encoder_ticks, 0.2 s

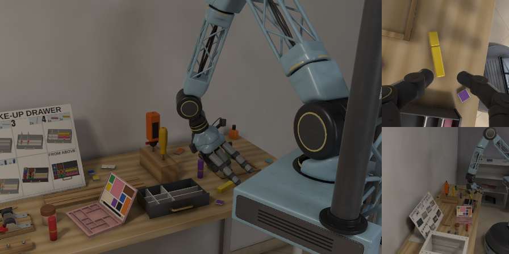R joints 22 40 14 126 -56 41 -126, 497 -189 93, -23 -37 -90, -96 25 15, 35, tips 0 -30 176, 30 125 157, 0 28 178, -30 124 157. Torso joints 537. Base. Camera -289 972 782, 58 -73 -36, -78 -63 3
2293,2504,2202,3481,1412,2509,615,35,0,-30,176,30,125,157,0,28,178,-30,124,157,537,0,0,2048

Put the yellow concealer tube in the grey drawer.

2381,2485,2217,3489,1407,2452,503,36,0,-31,175,30,125,156,0,29,178,-30,124,158,537,0,0,2048
